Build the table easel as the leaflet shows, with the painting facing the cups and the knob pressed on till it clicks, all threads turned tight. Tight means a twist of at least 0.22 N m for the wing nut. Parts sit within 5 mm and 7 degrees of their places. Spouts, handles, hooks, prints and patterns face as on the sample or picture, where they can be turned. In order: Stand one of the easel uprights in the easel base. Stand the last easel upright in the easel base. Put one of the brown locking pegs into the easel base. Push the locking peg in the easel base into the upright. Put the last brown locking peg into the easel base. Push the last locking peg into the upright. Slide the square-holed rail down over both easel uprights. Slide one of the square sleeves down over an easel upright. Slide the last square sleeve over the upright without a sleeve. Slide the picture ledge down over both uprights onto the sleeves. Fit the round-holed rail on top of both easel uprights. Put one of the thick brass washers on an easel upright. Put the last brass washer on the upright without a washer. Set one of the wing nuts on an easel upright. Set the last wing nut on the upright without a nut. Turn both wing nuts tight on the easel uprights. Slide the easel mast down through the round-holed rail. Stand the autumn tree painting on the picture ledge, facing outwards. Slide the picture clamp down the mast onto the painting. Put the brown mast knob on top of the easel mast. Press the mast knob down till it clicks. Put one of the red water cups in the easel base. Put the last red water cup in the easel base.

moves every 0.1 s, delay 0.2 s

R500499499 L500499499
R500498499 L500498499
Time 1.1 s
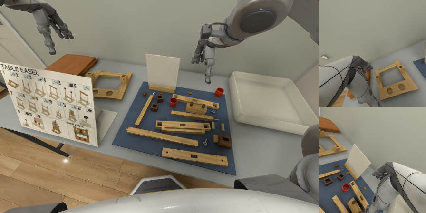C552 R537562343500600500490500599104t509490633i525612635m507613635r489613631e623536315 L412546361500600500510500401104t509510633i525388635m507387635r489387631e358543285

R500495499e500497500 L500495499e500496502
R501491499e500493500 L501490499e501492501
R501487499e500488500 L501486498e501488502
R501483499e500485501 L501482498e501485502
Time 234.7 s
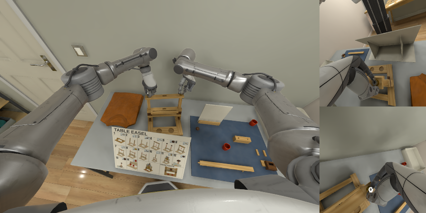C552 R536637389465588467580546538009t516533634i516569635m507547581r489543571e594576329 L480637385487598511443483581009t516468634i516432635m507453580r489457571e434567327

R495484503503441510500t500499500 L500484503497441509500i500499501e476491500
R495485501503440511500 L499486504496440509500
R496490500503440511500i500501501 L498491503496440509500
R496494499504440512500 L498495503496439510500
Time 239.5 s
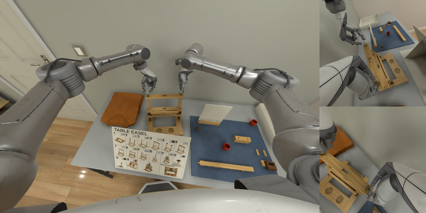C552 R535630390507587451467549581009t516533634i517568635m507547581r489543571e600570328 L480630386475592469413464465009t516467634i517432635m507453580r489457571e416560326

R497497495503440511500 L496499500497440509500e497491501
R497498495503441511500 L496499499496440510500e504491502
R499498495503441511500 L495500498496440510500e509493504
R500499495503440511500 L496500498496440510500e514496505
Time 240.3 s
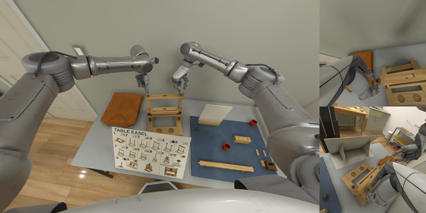C552 R535631389526597498413522456009t516532634i517568635m507547581r489543571e590570332 L479631386524586455546449427009t516467634i517432635m507453580r489457571e416554326

R499511496500500499500 L500511496499500501500
R498505499498530494500 L501506498502530495500
R497500501497551490500 L502501500504551491500
R498499502497559489500 L502500500504559490500t500500501e488504496
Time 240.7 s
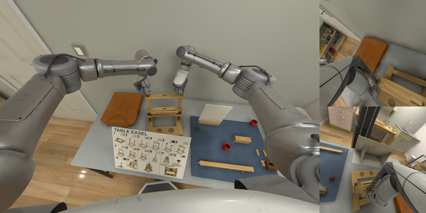C552 R535636388517598509438518424009t516532634i517568635m507547581r489543571e586573333 L479636385535587465575452455009t516467634i517432635m507453580r489457571e420557327

R499500502498561489500 L503499500504561489500
R500500503498560489500 L504499499504560489500t500498500
R500500503498560490500t500502500e515500493 L505499498505560489500e498508498
R501500502498561490500 L504499497505560489500e504508500
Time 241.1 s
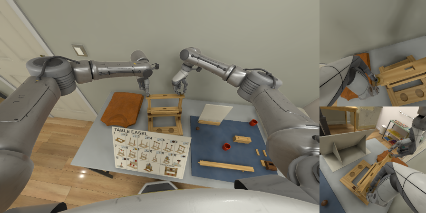C552 R535637388530594485405529488010t515531634i517568635m507547581r489543571e593574330 L479636385511586450514449415010t515468635i516431636m507453580r489457571e415558326

R502499501498561490500 L504499496504559489500e510510501
R503500500498561489500t500504500 L504498495504560489500e515512502
R503500500498561489500 L503498493504561489500e520513503
R503499499498560489500t501504500 L502498493504560489500e525511504
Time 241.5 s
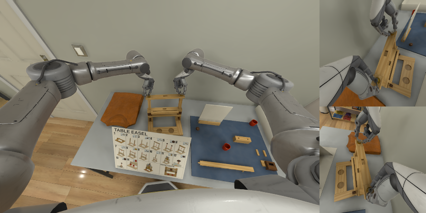C552 R535637389515588455443545568011t515530635i517569635m507547581r489543571e600574326 L480637385480590461429460442010t516468634i516431636m507453580r489457571e416562325

R503499499498560489500 L501498493503560489500e531508504
R503499498497561488500 L500498492503560490500e535507505
R503499497497560488500i499500500 L498498493504560490500e535504505
R503498496497560488500t501503499 L497498494504560490500e534501503
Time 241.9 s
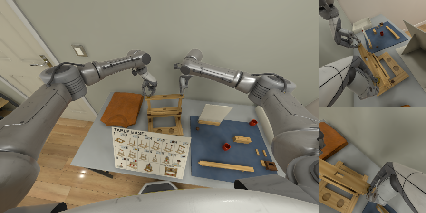C552 R536637389486586451522552583010t515532635i517569635m507547581r489543571e599576326 L480637385473596489405475518010t515468634i516431636m507453580r489457571e424565326

R502498496498551490500 L496498494503552492500i500502499
R501498498499529494500i499500501 L497498496502529496500
hold
R499499499
